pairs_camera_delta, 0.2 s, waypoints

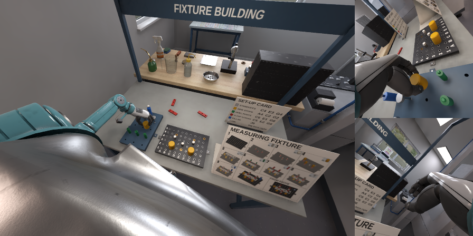R 499 36 321, 32 14 94, 46 -89 -2, 26, tips 15 26 125, 24 67 125, 6 67 126. L -201 36 770, 0 62 79, -98 15 -13, 31, tips 15 -23 124, 24 -68 125, 6 -69 125. Base. Head 34 52. Camera 724, 0 -62 -79

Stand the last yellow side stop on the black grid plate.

R: position x=+0 y=+0 z=+0 rotation rx=+0.0 ry=+0.1 rz=+0.0 thumb thumb_x=+0 thumb_y=+0 thumb_z=+0 index index_x=+0 index_y=+0 index_z=+0 middle middle_x=+0 middle_y=+0 middle_z=+0 | L: position x=+53 y=+16 z=-13 rotation rx=+0.0 ry=+0.3 rz=-0.2 grip=-15 thumb thumb_x=+0 thumb_y=-8 thumb_z=-1 index index_x=-1 index_y=+4 index_z=-1 middle middle_x=+0 middle_y=+6 middle_z=-2 | base forward=+0 left=+0 turn_left=+0.0
